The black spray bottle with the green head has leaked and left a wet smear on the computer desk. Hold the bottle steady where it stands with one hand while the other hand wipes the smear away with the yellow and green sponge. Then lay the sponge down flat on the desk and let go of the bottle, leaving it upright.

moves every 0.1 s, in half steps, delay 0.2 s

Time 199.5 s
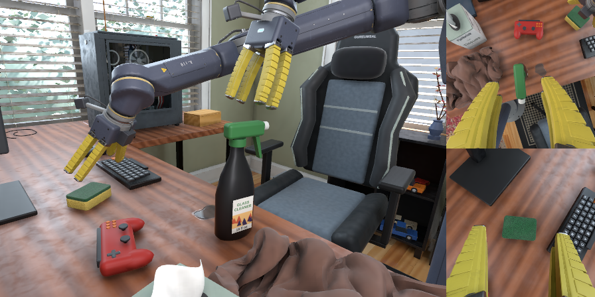C516 R422561416449585517531500595110e518489457 L514515389471594482448500585074e547443316

R489532503500500506500e501508484 L494528495
R483548504502500507500e499508472 L491538492
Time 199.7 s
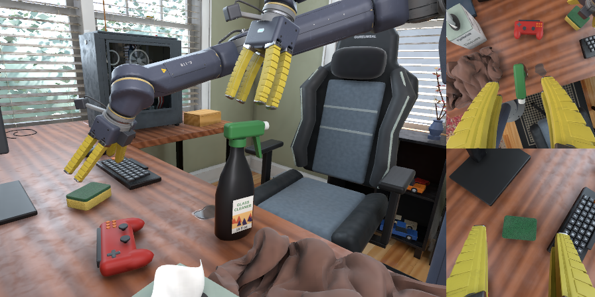C516 R422562416449585517531500595110e518489457 L514515389471594482448500585074e547443316

R479554505503500508500e500510462 L491540492
R480556506502500507500e501516455 L491542492
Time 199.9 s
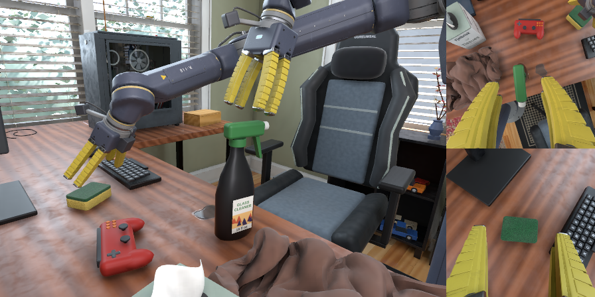C516 R420566417447583517531500595110e518490456 L513518388471594482448500585074e547446316

R482550505e502518450 L491540492
R485542505e504518452 L493534493
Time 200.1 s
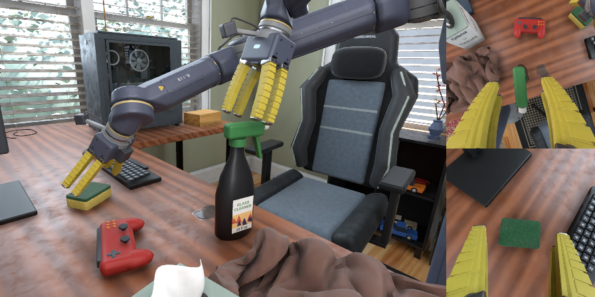C516 R418572417445582518531500595110e518491451 L512523387471594482448500585074e546449315

R489532503e507518457 L493526496
R494520503501500501500e505512474 L496518499
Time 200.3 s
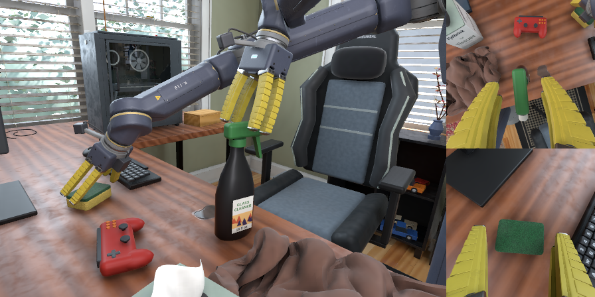C516 R416577418445581518531500595110e518493446 L511527386471594482448500585074e546453315

hold
L500500500
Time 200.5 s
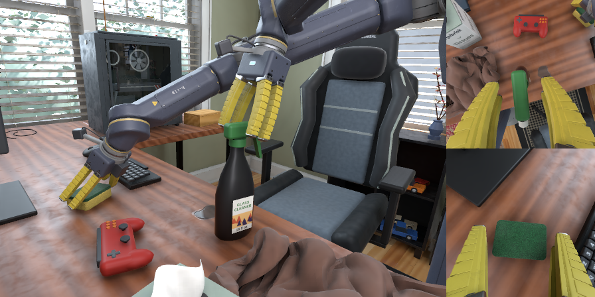C516 R415580418444581518531500595110e519495441 L510530386471594482448500585074e546456314

R500500500500500500462 L500498500500502500460
L499500499500502500460
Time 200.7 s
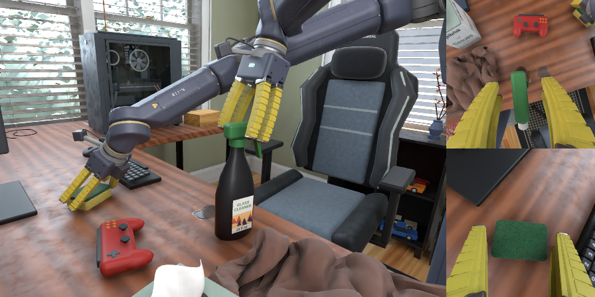C516 R415581418444581518531500595110e519496440 L510530386471594482448500585074e546456314

L500500500500500500460
L500500500500498500460
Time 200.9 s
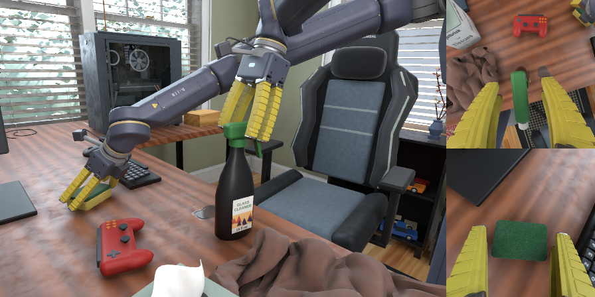C516 R415581418444581518531500595110e519496440 L510530386471594482449500586074e547456314

L500500500500500500460
L500500500500500500468
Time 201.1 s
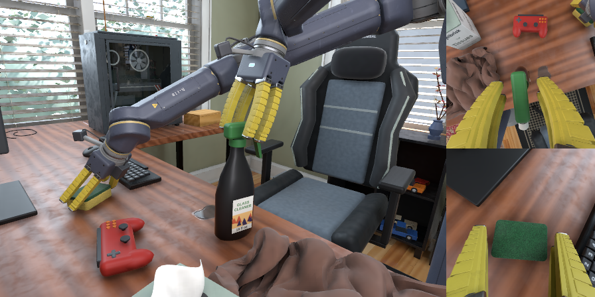C516 R415581418444581518531500595105e519496440 L510530386471594482448500586054e547457314

hold
hold
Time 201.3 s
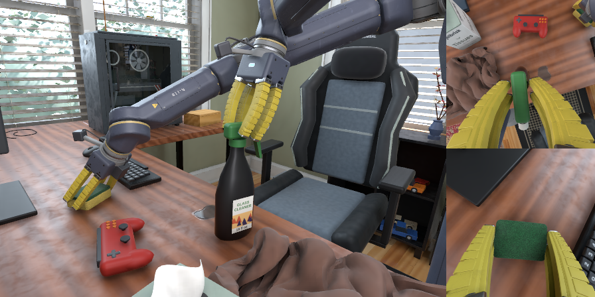C516 R415581418444581518531500595083e519496440 L510530386471594482448500586027e547456314

hold
hold
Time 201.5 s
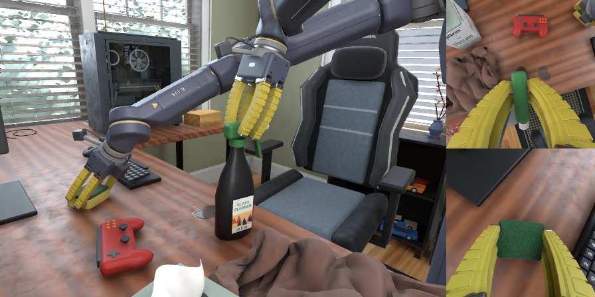C516 R415581418444581518531500595074e519496440 L510530386471594482448500585024e547456314

R507480498
R520458496500498500500 L500502500500500500492
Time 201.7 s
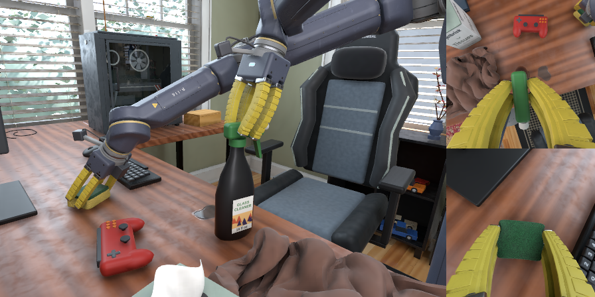C516 R415581418444581518531500595074e519496440 L510530386471594482448500585024e547456314

R531446496500486500500
R541448494499472499500
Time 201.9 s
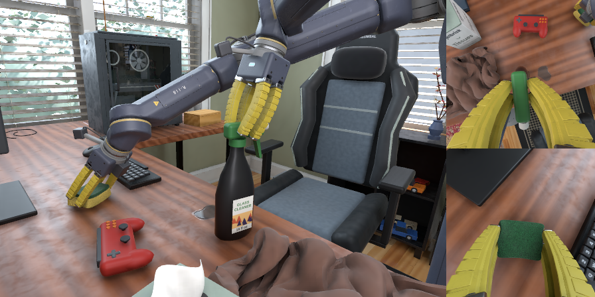C516 R416578418444581518531500595074e519494442 L510530386471594482448500585024e547456314

R551456495499466499500
R561464493499464499500
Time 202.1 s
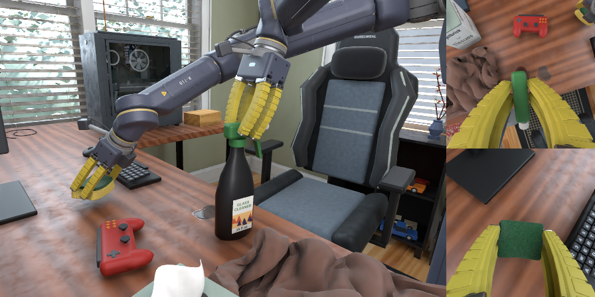C516 R420572417443581514524500597074e517489452 L510530386471594482448500585024e547456314

R566476490499462499500
R567486489500462500500
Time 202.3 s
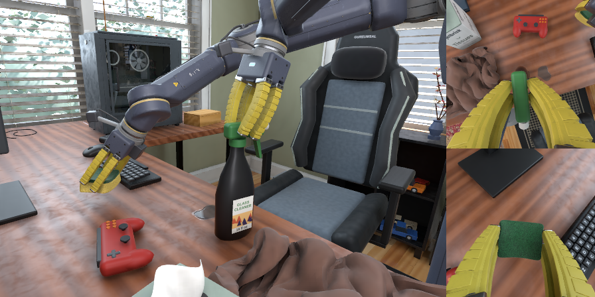C516 R426568417441581507511500599074e518485463 L510530386471594482448500585024e547456314

R569494490500462500500
R569496490499462499500
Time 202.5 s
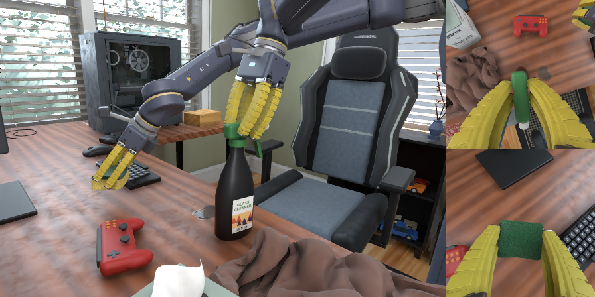C516 R433566415441581499497500600074e520482473 L510530386471594482448500585024e547456314

R572498490500460497500
R570500489500460497500
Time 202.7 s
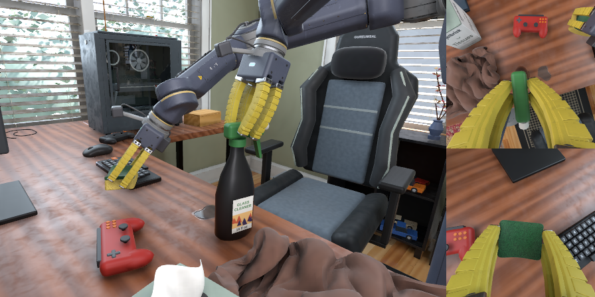C516 R441565414441580491484499599074e522481480 L510530386471594482448500585024e547456314

R570500489499462499500e519484547
R569500490499462499500
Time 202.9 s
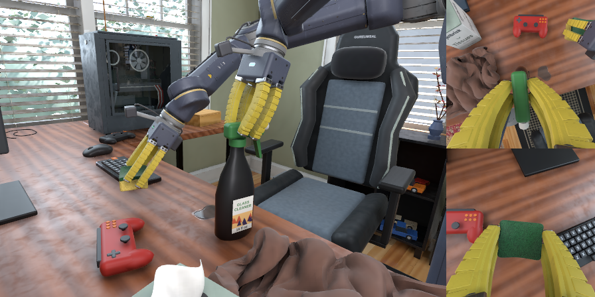C516 R448565413444581483470499595074e524480487 L510530386471594482448500585024e547456314

R570500489499462499500
R570502489499462499500
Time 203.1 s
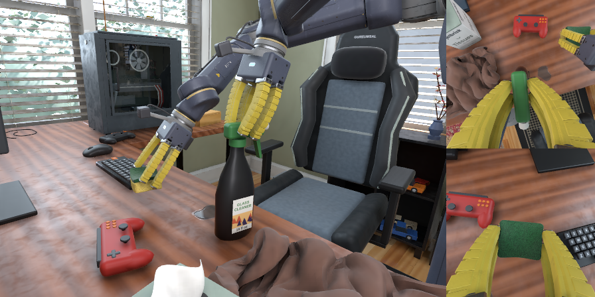C516 R456565412447581475457500590074e526479492 L510530386471594482448500585024e547456314

R570504491500462500500
R570506491500462500500e512484525
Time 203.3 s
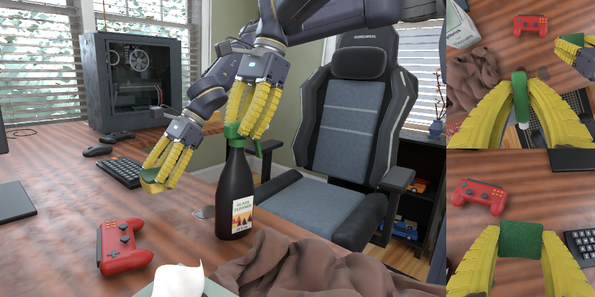C516 R463565411451581468445500583074e529477496 L510530386471594482448500585024e547456314

R569510490499462499500e508482518
R569514490499462499500e506484514
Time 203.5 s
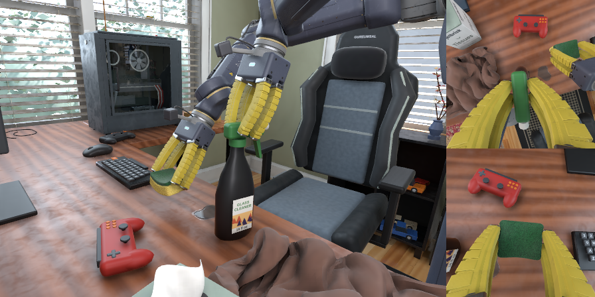C516 R471565410456581461434499575074e531477500 L510530386471594482448500585024e547456314

R569518490499462499500
R566520490500464500500
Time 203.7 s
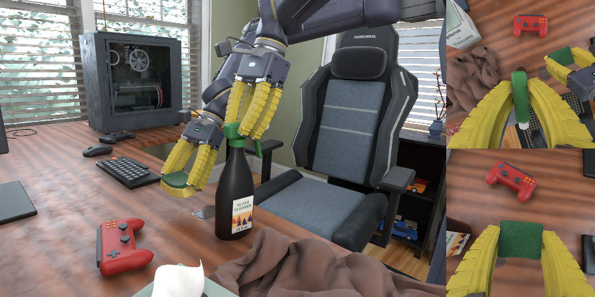C516 R480567408463581454422500562074e532474503 L510530386471594482448500585024e547456314

R556524492501472499500
R546526494501480499500
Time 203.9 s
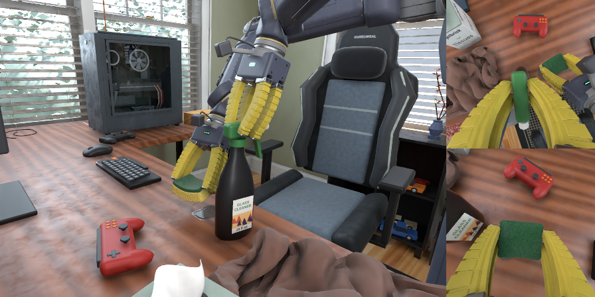C516 R486568407468581450415500553074e532473503 L510530386471594482448500585024e547456314

R528518496
R510506498499496499500
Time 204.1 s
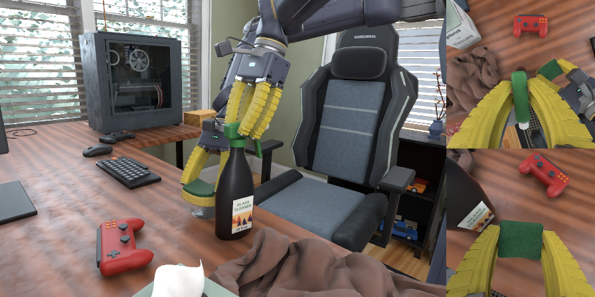C516 R492571407473581448411500545074e532473503 L510530386471594482448500585024e547456314

R500500500
hold
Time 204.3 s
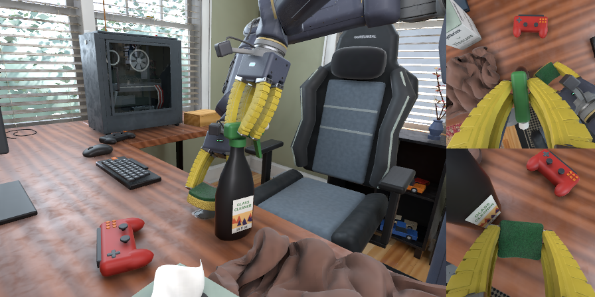C516 R494573406475581447410500543074e533474503 L510530386471594482448500585024e547456314

hold
R500522500
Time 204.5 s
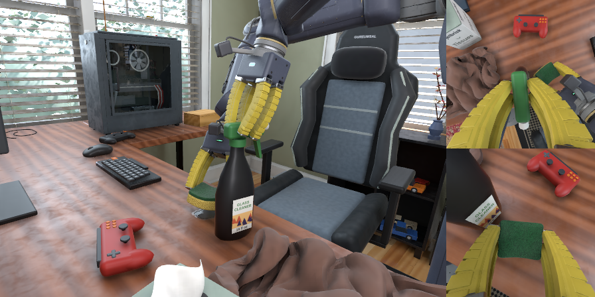C516 R494573406475581447409500542074e532474503 L510530386471594482448500585024e547456314

R500542500
R500546500
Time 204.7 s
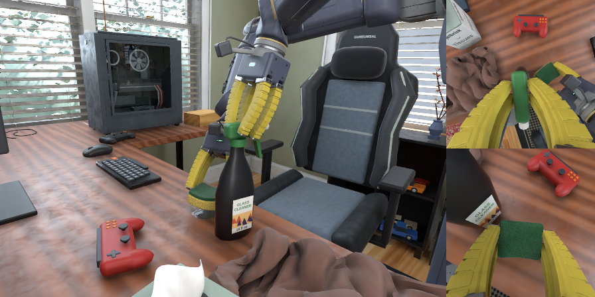C516 R494573406475581446409500542074e532474503 L510530386471594482448500585024e547456314

R499538501e500522489
R496522507e498508493
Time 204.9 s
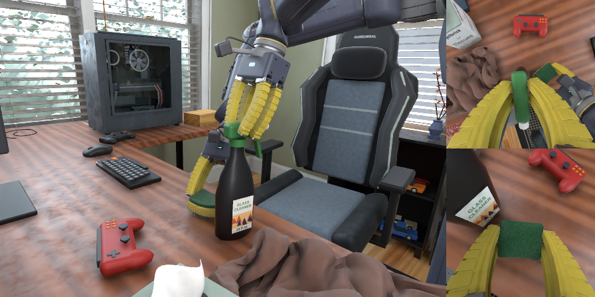C516 R494578406475581447409500542074e532477502 L510530386471594482448500585024e547456314

R491510513e499498499
R488506508e496496496
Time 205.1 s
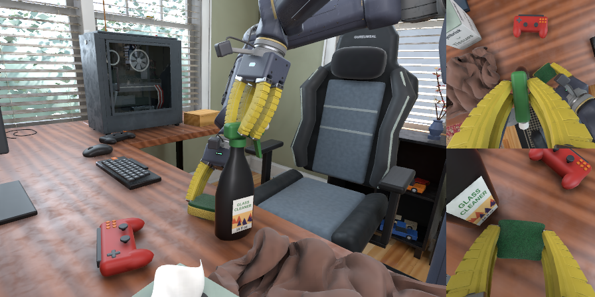C516 R494582406475581446409500542073e532479501 L510530386471594482448500585024e547456314

R486504498e491498489
R490504488e491502486
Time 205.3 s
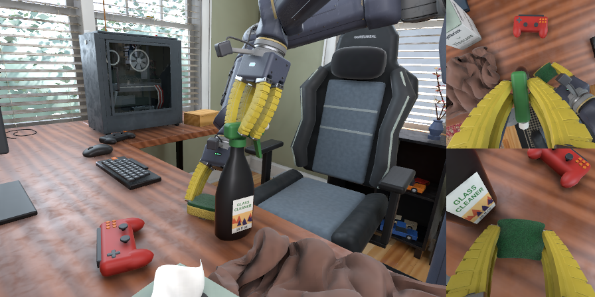C516 R493582407475581446409501542073e532479501 L510530386471594482448500585024e547456314

R498504482e495510487
R509504478e501516493
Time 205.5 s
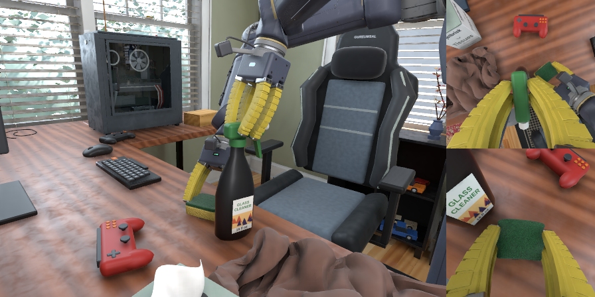C516 R492582407475581446409501542073e531478500 L510530386471594482448500585024e547456314

R520504481e507520501
R529502492e512518511
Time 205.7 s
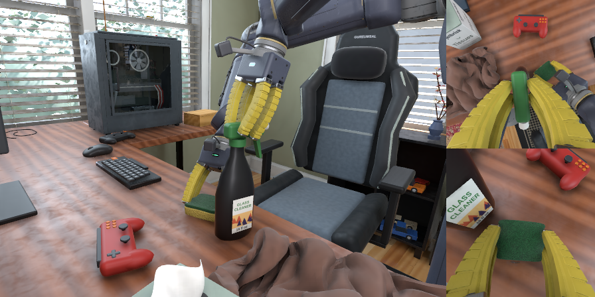C516 R492582405475581447409500543073e531479499 L510530386471594482448500585024e546456314

R531502504e516514518
R526504516e518508522
